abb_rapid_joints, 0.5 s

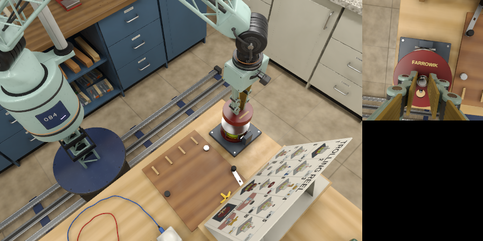R joints -38 48 82 0 50 38, 738 551 201, -1 0 -100, -1 -100 0, 22. Torso joints 234. Camera 1101 30 1056, -45 31 -83, 65 75 -7
MoveAbsJ [-37.8,47.6,82.3,0.3,50.5,38.5], vmax, fine, tool0;
g_MoveTo 21.8;
Set_torso [233.7];

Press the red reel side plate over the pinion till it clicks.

MoveAbsJ [-37.8,47.9,82.8,0.2,49.5,38.5], vmax, fine, tool0;
g_MoveTo 0.0;
